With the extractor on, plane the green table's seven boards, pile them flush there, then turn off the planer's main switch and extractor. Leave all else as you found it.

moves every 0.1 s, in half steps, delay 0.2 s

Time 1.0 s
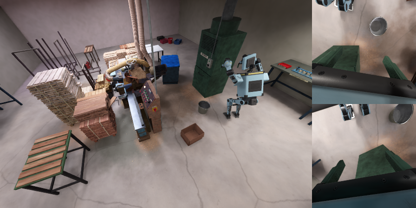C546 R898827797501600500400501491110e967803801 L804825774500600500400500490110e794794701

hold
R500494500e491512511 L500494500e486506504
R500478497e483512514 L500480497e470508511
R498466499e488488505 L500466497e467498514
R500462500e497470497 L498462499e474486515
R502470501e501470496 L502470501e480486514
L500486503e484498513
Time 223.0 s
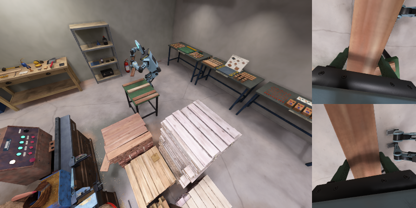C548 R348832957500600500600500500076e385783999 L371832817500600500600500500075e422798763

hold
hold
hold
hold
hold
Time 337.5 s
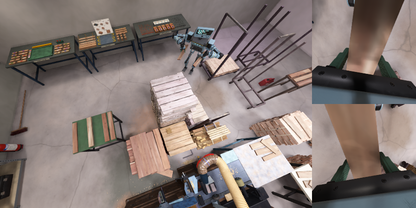C567 R652939764532593485584464460076e599894840 L739938712471593522574536443075e830901697

hold
hold
B502500498
B507500491
B515499483
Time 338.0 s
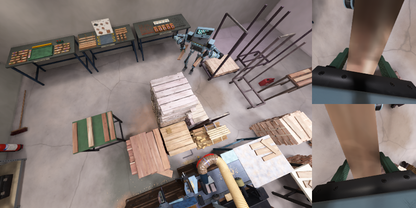C567 R652939764532593485584464460076e599894840 L739938712471593522574536443075e830901696

B522498474
B529498465
B536497457
B542496450
B547495444
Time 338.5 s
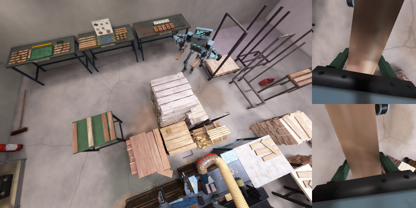C567 R641938764531593481580464453076e594894846 L723938704473593524568536436075e808901678

B552495437
B557494432
B561493427
B564492423
B565492420
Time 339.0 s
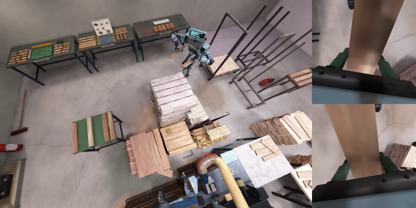C567 R613938768526593475568464436076e586894860 L679938691480593530552536422075e754901645

B567491418
B568491418
B569491417
B568492418
B566492420
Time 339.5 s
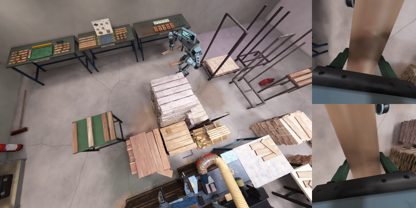C567 R579938784517593468545464418076e581894879 L619938691490593534526536410075e676901624

B564492423
B561493426
B557494431
B553494436
B548495442
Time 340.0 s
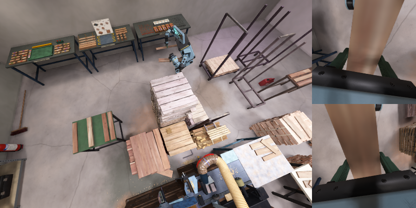C567 R553939808507593465519464409076e582894898 L563938707500593536499536407075e601901627

B542496450
B536497457
B529498465
B522499472
B515499481
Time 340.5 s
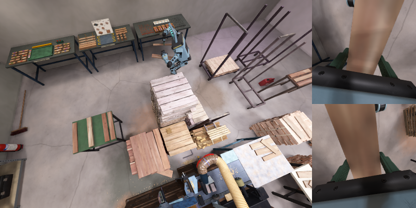C567 R539939828500593464501464407076e585894910 L530938727507593535481536409075e554901639

B508499490
hold
hold
hold
hold
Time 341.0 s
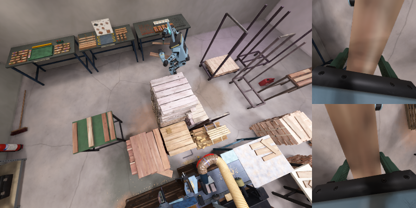C567 R537939833499593464497464407076e586894912 L523938733509593535477536410075e546901643

hold
hold
hold
hold
hold
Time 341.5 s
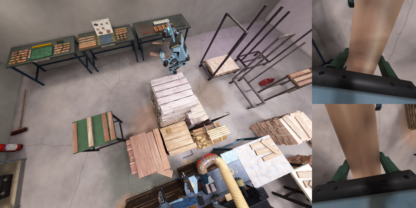C567 R537939833499593464497464407076e586894912 L523938733509593535477536410075e546901643

hold
hold
hold
B502501501
B506502501
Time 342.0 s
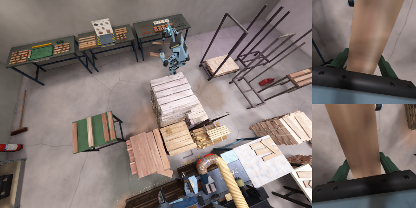C567 R537939833499593464497464407076e586894912 L523938733509593535477536410075e546901643

B509503502
B513504502
B516505503
B520506504
B523507505
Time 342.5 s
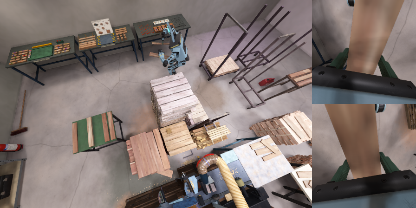C567 R532938832499593464497464407076e580894911 L519938731508593535477536409075e541901641

B526508505
B529509505
B532510506
B535511507
B538512507
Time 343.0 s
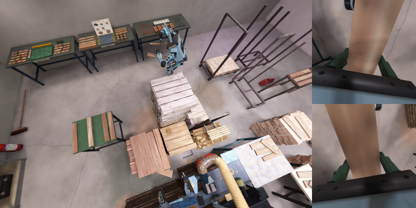C567 R517938828499593464499464407076e562894907 L505938727508593535479536409075e528901637

B541513508
B544514509
B546515509
B549516509
B552516510
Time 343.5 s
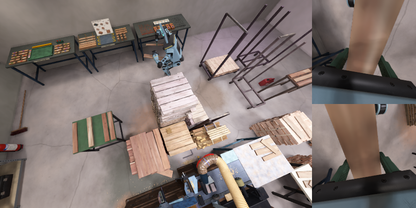C567 R492938820501593464502464407076e534894901 L484938719507593535482536408075e509901630

B554517511
B556518511
B558518511
B560519511
B563520512
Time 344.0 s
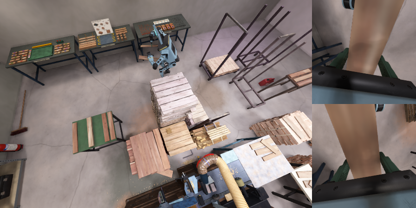C567 R460939810502593464506464407076e498894892 L456938708505593535485536408075e484901620

B564521512
B566521513
B567521513
B568522513
B569523513
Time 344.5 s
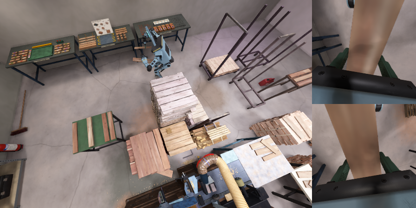C567 R423938795504593464510464407076e456894879 L423938694504593536490536407075e455901607

B571523514
B571523514
B572523514
B573523514
B573523514
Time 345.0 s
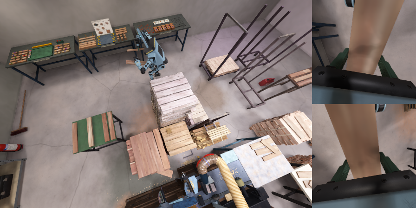C567 R383939777505593465515464408076e411894863 L388938676502593536494536407075e424901591

B573524514
B573524514
B573523514
B573523514
B572523514
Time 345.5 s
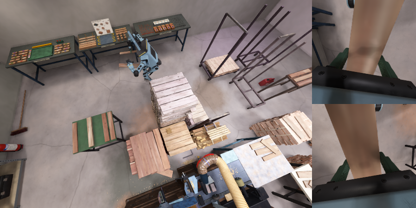C567 R342938757507593465520464409076e366894843 L353938656500593536499536407075e393901572

B572523514
B571523514
B570523514
B569523514
B568522513
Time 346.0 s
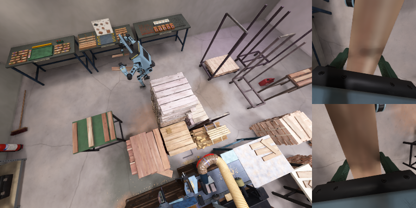C567 R302939734509593465524464410076e322894822 L318938634498593536504536407075e364901553

B567521513
B566521512
B564520512
B562520512
B560519512
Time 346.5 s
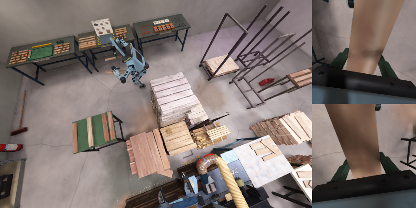C567 R267939711511593466529464411076e283894800 L288938612496593536509536407075e337901533

B558518511
B556518511
B553517510
B551516510
B548516509
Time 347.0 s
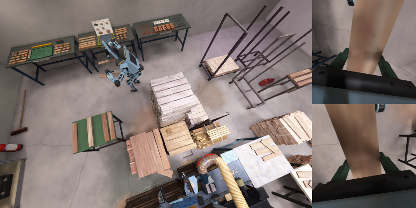C567 R237939690512593466533464413076e249894780 L262938592495593535513536408075e315901516

B546515509
B543514509
B541513508
B538511507
B535510506
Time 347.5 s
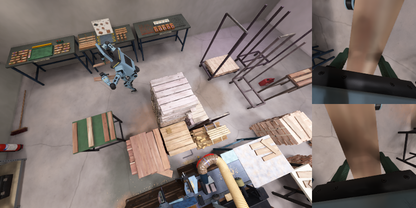C567 R214939672514593467536464414076e224894763 L242938575494593535516536408075e299901501

B531510506
B528509506
B525508505
B522507504
B519506504
